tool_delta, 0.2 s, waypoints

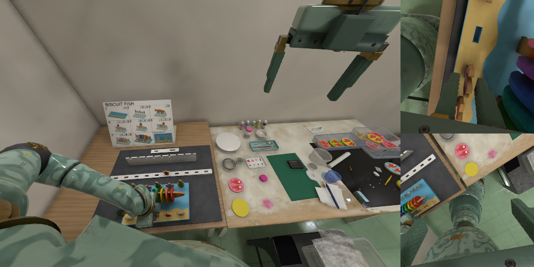R 200 128 249, 0 100 0, 96 0 -26, 110. L -199 654 151, 0 100 3, -8 -3 100, 21. Base. Camera 722, 0 71 70, 100 0 0

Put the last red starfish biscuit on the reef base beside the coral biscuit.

R500500500 L500500500 B500500500
